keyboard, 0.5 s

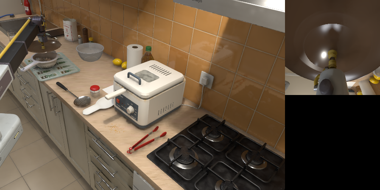R -682 723 1628, 0 100 0, 44 0 90, 0. Camera 875, 3 56 83, 100 -5 0

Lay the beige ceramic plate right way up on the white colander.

> f48
